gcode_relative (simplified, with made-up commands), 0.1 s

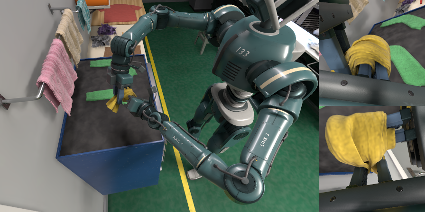R 574 48 1137, 22 31 -92, -50 85 17, 17. L 540 14 1128, 51 -84 -16, -67 -27 -69, 4. Base. Camera 506 489 1639, -14 -60 -79, -98 18 4

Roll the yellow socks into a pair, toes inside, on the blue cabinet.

T1 G91 G1 X0.0 Y0.0 Z0.0 A0.0 B0.0 C0.0 S20.8
T2 G91 G1 X0.0 Y0.0 Z0.0 A0.0 B0.0 C0.0 S3.9
